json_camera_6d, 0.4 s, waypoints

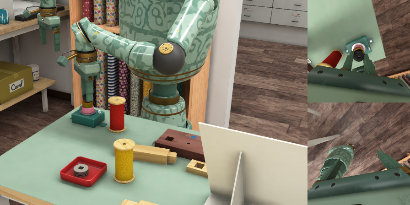R -423 -236 1737, -3 92 40, -63 -33 70, 110. L -215 -23 1376, -3 91 40, -47 -37 80, 29. Base. Camera 1432, 3 -92 -40
{"right": {"position": [-0.423, -0.236, 1.737], "rotation": [-0.774, 0.233, -0.588, -0.632, -0.327, 0.703], "gripper": 0.110}, "left": {"position": [-0.215, -0.023, 1.376], "rotation": [-0.880, 0.168, -0.445, -0.474, -0.369, 0.799], "gripper": 0.029}, "base": [0.000, 0.000, 0.000]}

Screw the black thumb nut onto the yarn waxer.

{"right": {"position": [-0.423, -0.236, 1.737], "rotation": [-0.774, 0.232, -0.588, -0.632, -0.328, 0.702], "gripper": 0.110}, "left": {"position": [-0.215, -0.021, 1.376], "rotation": [-0.913, -0.188, 0.361, 0.406, -0.356, 0.842], "gripper": 0.019}, "base": [0.000, 0.000, 0.000]}
